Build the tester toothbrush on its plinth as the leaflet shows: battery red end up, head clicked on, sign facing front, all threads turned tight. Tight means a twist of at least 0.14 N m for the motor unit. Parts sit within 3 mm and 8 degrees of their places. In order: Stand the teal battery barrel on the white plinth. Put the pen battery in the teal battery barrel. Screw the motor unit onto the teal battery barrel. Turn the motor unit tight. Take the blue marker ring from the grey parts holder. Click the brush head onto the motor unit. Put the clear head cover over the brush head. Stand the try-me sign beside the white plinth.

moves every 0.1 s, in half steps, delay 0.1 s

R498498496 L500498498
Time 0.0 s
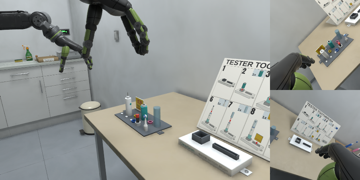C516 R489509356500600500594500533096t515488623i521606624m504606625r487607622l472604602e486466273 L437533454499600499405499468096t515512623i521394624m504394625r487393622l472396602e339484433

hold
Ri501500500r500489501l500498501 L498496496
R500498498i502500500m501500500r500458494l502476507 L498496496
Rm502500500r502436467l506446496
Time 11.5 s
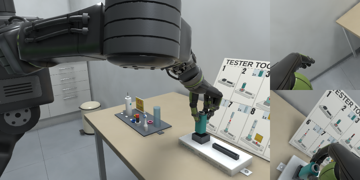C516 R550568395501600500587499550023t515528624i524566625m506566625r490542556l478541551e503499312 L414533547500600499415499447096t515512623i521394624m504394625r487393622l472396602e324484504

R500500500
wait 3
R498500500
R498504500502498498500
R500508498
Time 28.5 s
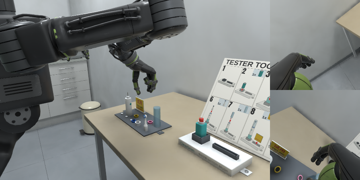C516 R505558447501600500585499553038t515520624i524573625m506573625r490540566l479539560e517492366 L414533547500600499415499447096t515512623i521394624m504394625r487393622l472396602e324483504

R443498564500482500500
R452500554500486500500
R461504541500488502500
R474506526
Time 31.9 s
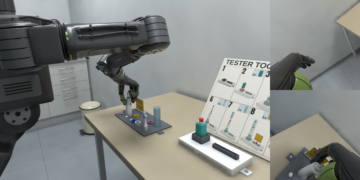C516 R488576466500600500574500567026t515526624i524566626m506567625r490540566l479539560e512502389 L414533547500600499415499447096t515512623i521394624m504394625r487393622l472396602e324483504

Rm500496500
Rm500495500
R498496498t500506499i500496499m500499499
R498484498500502500500t501513498i500493499m500498499r500500497l500501498
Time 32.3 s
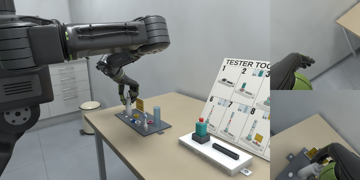C516 R488576466500600500574500567026t515524624i523566626m506563625r490540566l479539560e512502389 L414533547500600499415499447096t515512623i521394624m504394625r487393622l472396602e324483504

R500468498t501511498i500494499m500499499l501500497
R500448496500504500500t501510498m500497499r500500497l501501497
R505434490500506500500t501511497i499493498m500496498r500500497l501501497
R526432468500506500500i499492498m500495498r500500497
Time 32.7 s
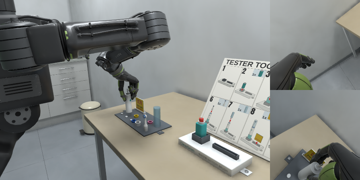C516 R488570466500600500576500565022t515527624i524565626m506564625r490540563l479539557e512498389 L414533547500600499415499447096t515512623i521394624m504394625r487393622l472396602e324483504

R546438443500506500500t501512497i499491498m500494498r500500497l500500498
R559450428500508500500r500500497l500500498
R563462423500508500500t502513497i498491497l500500498
R565468423500508500500r500501497l500501498
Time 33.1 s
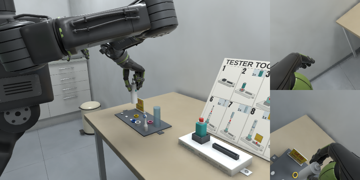C516 R497557456500600500579500561022t515527624i525564626m507563625r490540560l479540554e515490374 L414533547500600499415499447096t515512623i521394624m504394625r487393622l472396602e324483504

R565472423500508500500l500501498
R564474421500506500500i499492498
R566476421500506500500
R566478421500508500500r499501499l500501499
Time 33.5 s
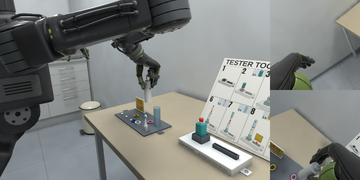C516 R512551439500600500582500557022t515527624i524564626m507563625r490541557l478541552e516489352 L414533547500600499415499447096t515512623i521394624m504394625r487393622l472396602e324483504

R566478419498508500500e479500411
R566480419498508500500e474498420
R568482421500508500500t503513497r500502499
R568486421500508500500t503514496i498491497
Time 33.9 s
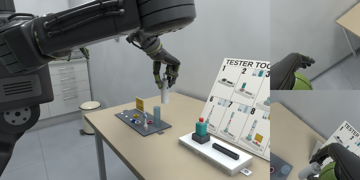C516 R527547422500600499586500552022t515527624i524564626m507563625r490542556l478542551e512489332 L414533547500600499415499447096t515512623i521394624m504394625r487393622l472396602e324483504

R568488421500508500500t503516496i498490497
R563494425500508500500t502518495m499494497
R557500432500508498500t502516496m499494498
R546508444500506498500t502517496i498489497
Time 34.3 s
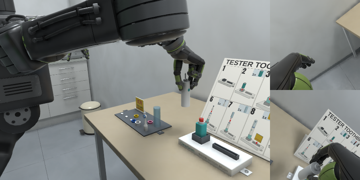C516 R542545405500600499589501546021t515527624i524564626m506563625r490543556l478542551e505493318 L414532547500600499415499447096t515512623i521394624m504394625r487393622l472396602e324484504

R535516457500504500500t503515496i498490497m500495498
R520520474t503517496i498489497m500494498
R509520487t502513497i498491497m500496498
R504512494
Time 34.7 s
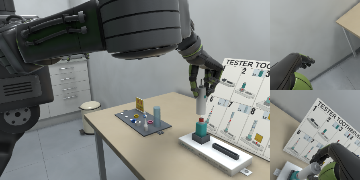C516 R550548395500600499590501544021t516527624i524564626m506563625r490543556l478542551e502496312 L414532547500600499415499447096t515512623i521394624m504394625r487393622l472396602e324484504

hold
hold
hold
hold
R498498502
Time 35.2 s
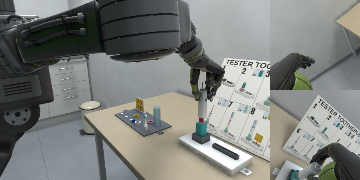C516 R551550395500600499590501543022t516527625i523564626m506563625r490543556l478542551e502497312 L414533547500600499415499447096t515512623i521394624m504394625r487393622l472396602e324483504

hold
hold
hold
R500500498504500502500
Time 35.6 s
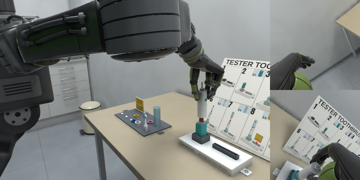C516 R551550395500600499590500544022t516527625i523564626m506563625r490543556l478542551e502497312 L414533547500600499415499447096t515512623i521394624m504394625r487393622l472396602e324483504

R502504496510500505500
R504506494512496505500
R502504496508484503500
R500502498502476502500
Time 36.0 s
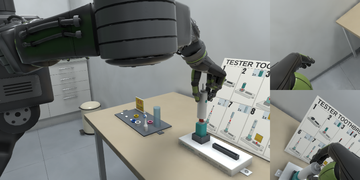C516 R551551395497600505589500546022t516527625i523564626m506563625r490543556l478542551e501498310 L414533547500600499415499447096t515512623i521394624m504394625r487393622l472396602e324484504

R500502500500474500500e498498498
R500502502500472500500
R500502500502472500500
R500504500502474500500t501513496m500497499
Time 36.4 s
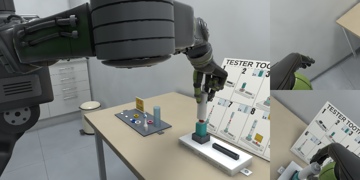C516 R551552395495600504577501564022t516527625i523564626m506563625r490543556l478542551e500498309 L414532547500600499415499447096t515512623i521394624m504394625r487393622l472396602e324483504

R500504498500474500500
R500504500500478498500
R500504500
R498506500500498500500
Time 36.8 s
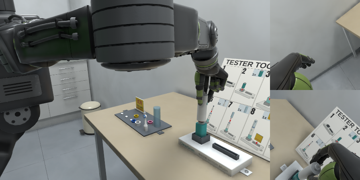C516 R551554395495600504565500576022t515527624i523564626m506563625r490543556l478542551e500499309 L414532547500600499415499447096t515512623i521394624m504394625r487393622l472396602e324483504

R498506498
R500506498
R500506498500500500500
R500508498t501514497
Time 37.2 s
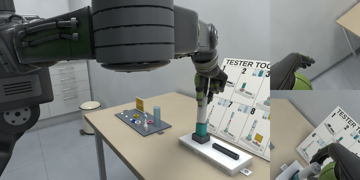C516 R551555395495600504565500576022t515527624i523564626m506563625r490543556l478542551e500499309 L414532547500600499415499447096t515512623i521394624m504394625r487393622l472396602e324483504

R500498498500500500500t501516496i499490497m500496499
Ri499489497m500495499
Rt502516496
hold
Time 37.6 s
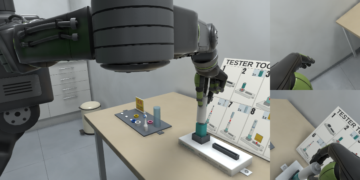C516 R551555395495600504565500576021t514527624i524564626m506563625r490543556l478542551e500499309 L414533547500600499415499447096t515512623i521394624m504394625r487393622l472396602e324483504

hold
hold
R500500498500502500500t503513497i498491497m500497498
R500500498500520500500
R498502496498544502500
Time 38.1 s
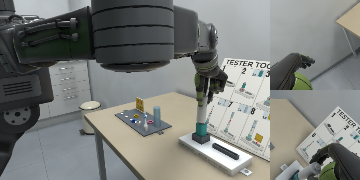C516 R551555395495600504565500576021t514527624i524564626m506563625r490543556l478542551e500499309 L414532547500600499415499447096t515512623i521394624m504394625r487393622l472396602e324483504

R496502496498568502500
R498498498500584500500t503516496i498490497m500496499
R498498500500592500500t503518496i498489497m500495499
R496498500500594500500t504518495m500494498
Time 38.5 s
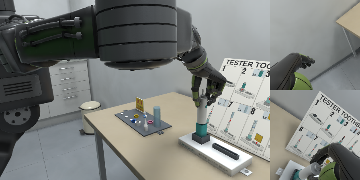C516 R551555395496600505593501537022t514527624i524564625m506563625r490543556l478542551e501499311 L414532547500600499415499447096t515512623i521394624m504394625r487393622l472396602e324483504

R496500498500594500500i498488496
R496500498498594500500
R496500500498596500500
R496502500498594500500
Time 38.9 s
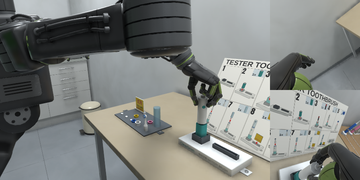C516 R551555395502600507595500468021t515527624i523564626m506563625r490543556l478542551e510497324 L414533547500600499415499447096t515512623i521394624m504394625r487393622l472396602e324483504

R496502500498594502500
R496504500500594502500
R496504500500594502500
R496502500500594502500
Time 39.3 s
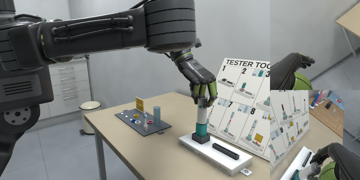C516 R551556395507600504550500413021t515527624i523564625m506563625r490543556l478542551e516498342 L414533547500600499415499447096t515512623i521394624m504394625r487393622l472396602e324483504

R496502502500594502500
R496502502500594502500
R498502502500594502500
R500502502502594502500
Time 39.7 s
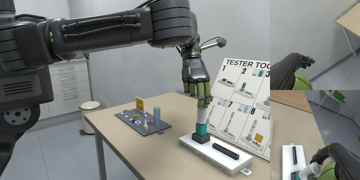C516 R550556395508600498481500402021t515527624i523564625m506563625r490543556l478542551e517496356 L414533547500600499415499447096t515512623i521394624m504394625r487393622l472396602e324483504

R500500502502592502500
R500502500502594502500
R500502500502594500500
R502502500502592500500
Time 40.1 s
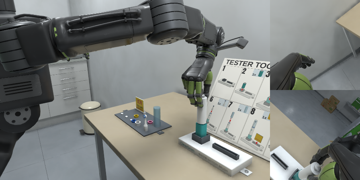C516 R550556396504600494421499439021t515527624i523564625m506563625r490543556l478542551e517495363 L414533547500600499415499447096t515512623i521394624m504394625r487393622l472396602e324483504

R502502500502592500500
R502500500502594500500
R502500498502594500500
R504502498502594500500
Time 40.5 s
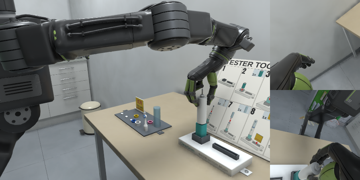C516 R550556396500600491400501505021t515527624i523564625m506563625r490543556l478542551e518498358 L414533547500600499415499447096t515512623i521394624m504394625r487393622l472396602e324483504

R504502496502594500500
R502500496502594500500
R502500496502594500500
R502500496502594500500
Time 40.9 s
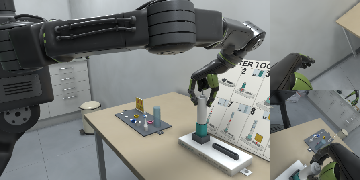C516 R551556396495600493428502569021t515527624i523564625m506563625r490543556l478542551e515499340 L414533547500600499415499447096t515512623i521394624m504394625r487393622l472396602e324483504

R502500496502594500500
R500500498502572500500
R498500498502534500500m500495499
Rt503515496i499489497m500497499
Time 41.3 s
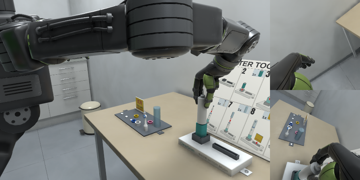C516 R551556396493600497485502599021t515527624i523564625m506563625r490543556l478542551e509498322 L414532547500600499415499447096t515512623i521394624m504394625r487393622l472396602e324483504

Rt503513497i499491497m500498500
Rt503515496i499490497m500497499
Rt501507499i499495499m500498500
Rt499500500i499500500m500499500
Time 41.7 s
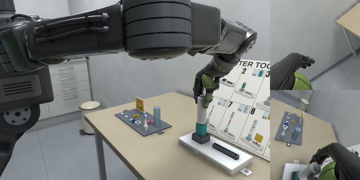C516 R551556396493600498488501599021t515527624i524564626m506563625r490543556l478542551e508498321 L414533547500600499415499447096t515512623i521394624m504394625r487393622l472396602e324483504

R500502498500496498500t500498500i499502500m500502500
R500502498500492498500t500496500i500504500m500504500
R498500500500480500500t500493500i500509500m500510500r500499502l500499501
R498498500500462500500m500509500r500496503l501498505
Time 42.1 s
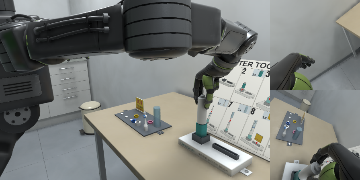C516 R551557396494600497484502599028t515523625i523567626m506566625r490543556l478542551e508498321 L414532547500600499415499447096t515512623i521394624m504394625r487393622l472396602e324483504

R498498500500438500500t500497500r500498506l500498503
R498498502500414498500t501500500i500501500r500499504l501498506
R496498502502400498500r500500503
R494498500502394500500r500501504l501499504
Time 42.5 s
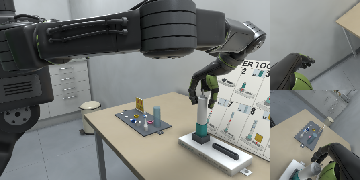C516 R551557396496600495436501577039t515519625i523574626m506574625r490540561l478539556e513499333 L414532547500600499415499447096t515512623i521394624m504394625r487393622l472396602e324483504

R496498500500394500500t500501500e518496607
R496498498500394498500r500500502 Le500500500
R494496498500396498500r500500502l500500501
R494498494498396498500e500480560
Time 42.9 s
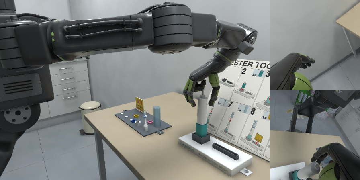C516 R551557396500600495400500507038t515520625i523573626m506574625r490541564l479539559e518499355 L414533547499600499415499447096t515512623i521394624m504394625r487393622l472396602e324482504

R498494496500394498500r500500501e497466544
R498498494500394500500
R498498494500396502500e496470506
R500498494500396500500
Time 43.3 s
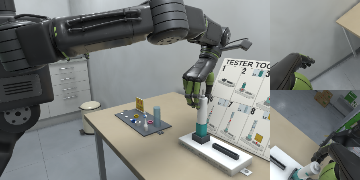C516 R550557396503600497426500433038t515520625i523573626m506574625r490541566l479539560e517495363 L414533547500600499415499447096t515512623i521394624m504394625r487393622l472396602e324483504

R500498494500396500500
R499500492500396502500
R500498494500396502500
R500498494500396500500
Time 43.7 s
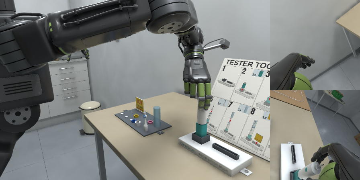C516 R550557395503600500497500400038t515520625i523573626m506574625r490541566l479539560e516488358 L414533547500600499415499447096t515512623i521394624m504394625r487393622l472396602e324483504

R502498496500396500500e488476441
R502500496498398500500
R502498496498398500500
R500500498500396502500e479518411
